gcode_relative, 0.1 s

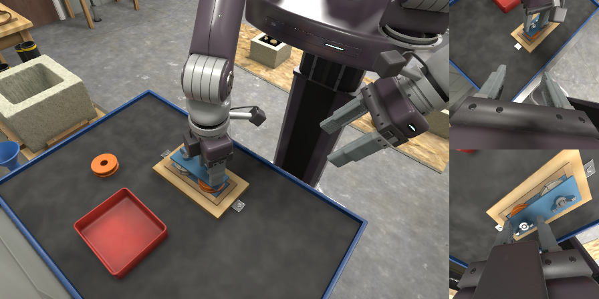R 517 14 67, -1 0 -100, -43 -91 1, 46. L 409 197 193, 36 -50 -79, -82 -58 -1, 65. Base. Camera 773 251 532, -51 -41 -75, -64 77 2

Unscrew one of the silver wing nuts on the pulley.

T1 G91 G1 X0.0 Y0.0 Z0.0 A-0.2 B-0.2 C-12.6 S45.7
